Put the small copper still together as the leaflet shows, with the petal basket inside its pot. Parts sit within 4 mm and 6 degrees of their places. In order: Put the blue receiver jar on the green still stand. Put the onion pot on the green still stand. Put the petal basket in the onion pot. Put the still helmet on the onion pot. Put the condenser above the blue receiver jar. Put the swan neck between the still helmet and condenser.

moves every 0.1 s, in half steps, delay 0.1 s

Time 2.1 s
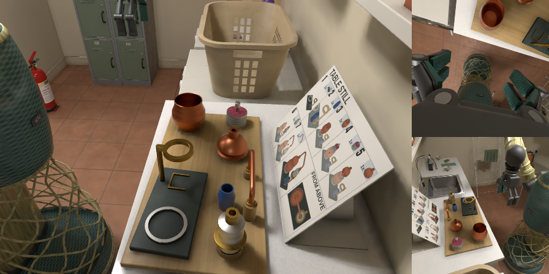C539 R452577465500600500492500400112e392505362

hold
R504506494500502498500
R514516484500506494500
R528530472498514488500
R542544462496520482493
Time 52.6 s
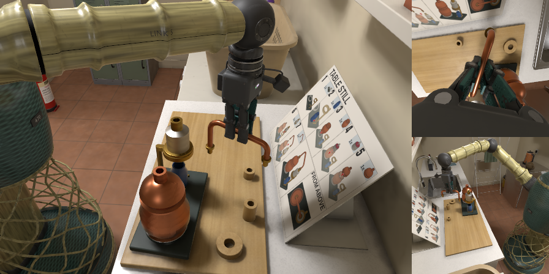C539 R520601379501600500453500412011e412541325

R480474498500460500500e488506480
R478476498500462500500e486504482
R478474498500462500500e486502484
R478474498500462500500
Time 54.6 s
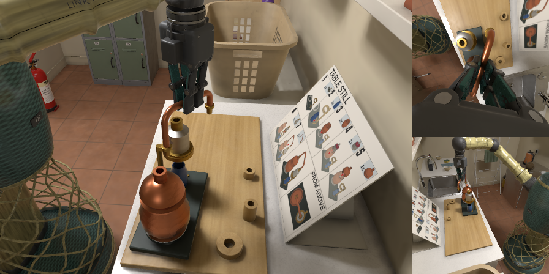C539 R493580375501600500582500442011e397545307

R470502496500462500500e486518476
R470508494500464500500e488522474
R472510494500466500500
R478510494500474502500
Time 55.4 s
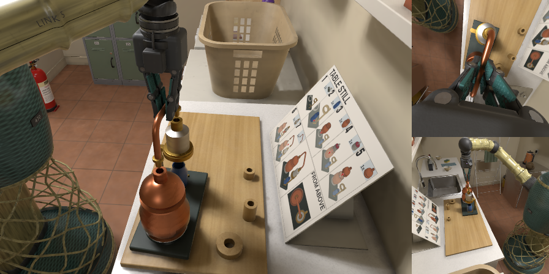C539 R483583373500600500598500481011e391551299

hold
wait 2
R498496502
hold
hold
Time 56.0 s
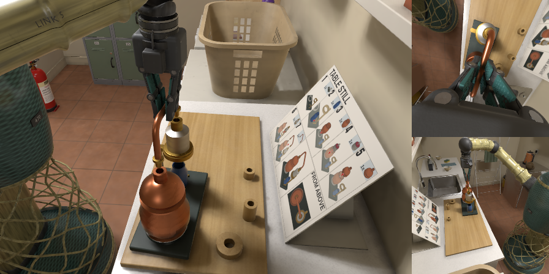C539 R483583373500600500598500482011e391551299

hold
R500506500
R500514500
R500518500500502498500
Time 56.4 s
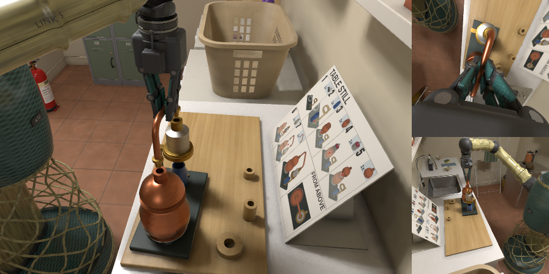C539 R483583373500600500598500482011e391551299

R500520500
R500520502500500500500
R500520502
R500514502
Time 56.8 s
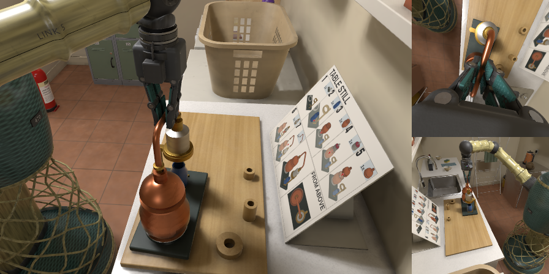C539 R483588373501600500598499481011e391552298

R500510500
hold
R500500502
hold
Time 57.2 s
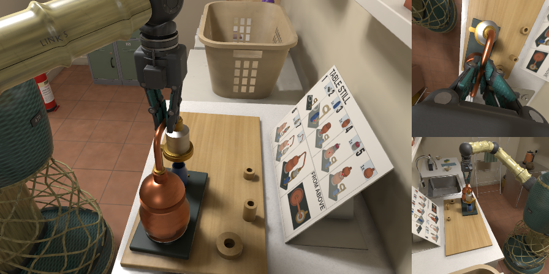C539 R483590373501600500598499481011e391553298

hold
R498498502500500500524
Re502508498
hold
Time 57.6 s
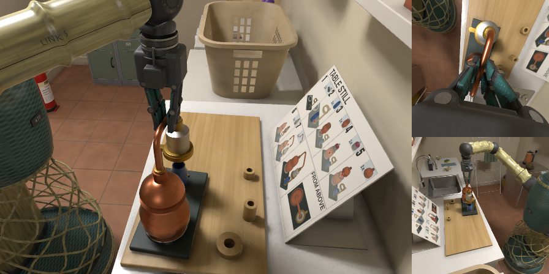C539 R483590373501600500598499481023e391553298

hold
R500496500
R500478502
R500458502500500500526
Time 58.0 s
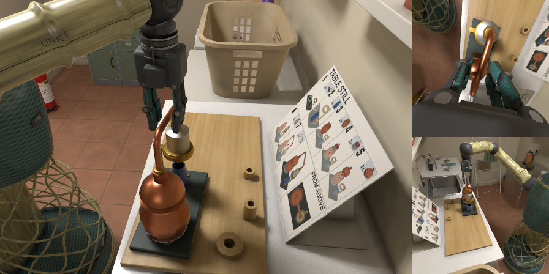C539 R483589373501600500598499481036e391554298

R494454502
R488460504500500500540
R482470502500500500538
R476476502500500500533
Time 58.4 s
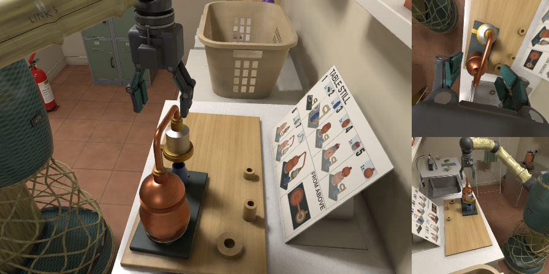C539 R481580373501600500598499482082e390550299

R462476504e482498490
R452472508e478498488
R448472508e474494488
R454474506e476494490
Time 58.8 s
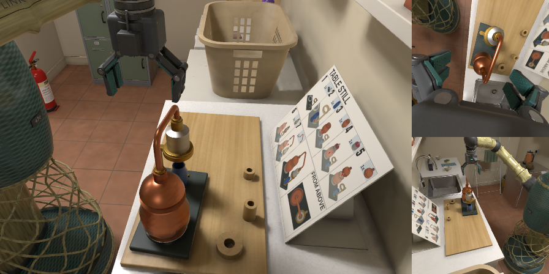C539 R473575374501600500598499482111e386549298

R472486504
hold
hold
R502500502
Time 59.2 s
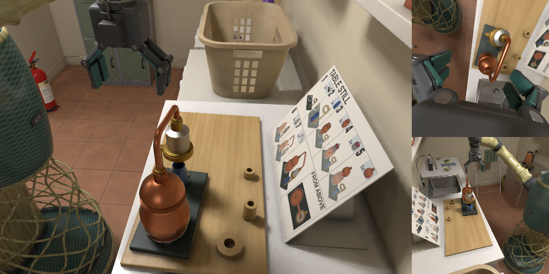C539 R468572375501600500598499482111e383548296

hold
hold
hold
hold
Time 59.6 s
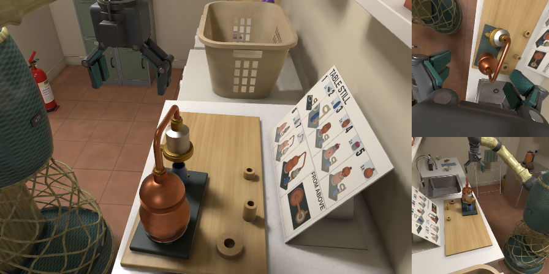C539 R468572375501600500598499482111e383548296

hold
hold
hold
hold
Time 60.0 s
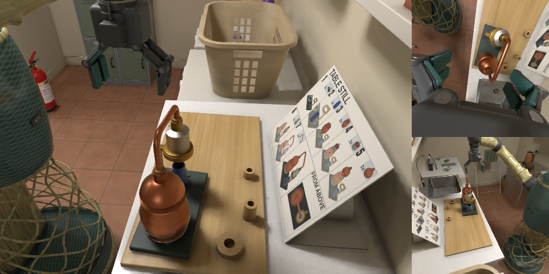C539 R468572375501600500598499482111e383548296

hold
hold
hold
hold
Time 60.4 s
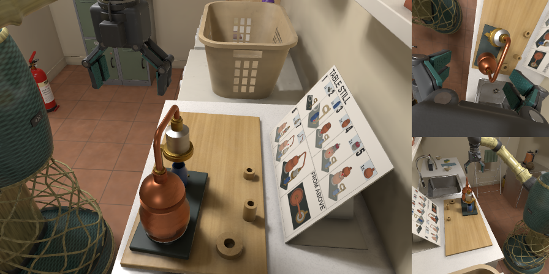C539 R468572375501600500598499482111e383548296

done
